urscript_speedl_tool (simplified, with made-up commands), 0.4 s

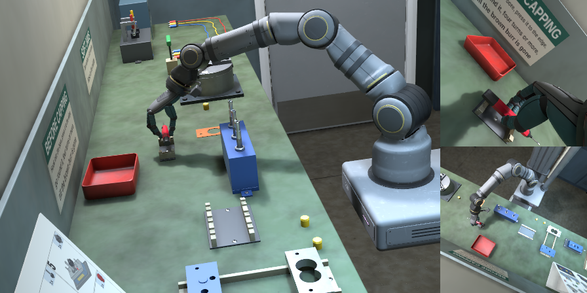R -216 628 1451, 0 100 0, -100 0 -9, 13, tips 13 24 105, 18 48 106, 4 50 105. Base. Camera 685, -5 42 90, 99 11 0

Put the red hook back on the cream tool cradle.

speedl(in_tool([0.001, 0.002, 0.029, -0.01, -0.02, 0.01]), a=5)
rq_move(255)
set_thumb([0.000, 0.000, 0.000])
set_index([0.000, 0.000, 0.000])
set_middle([0.000, 0.000, 0.000])
set_base([0.000, 0.000, 0.000])
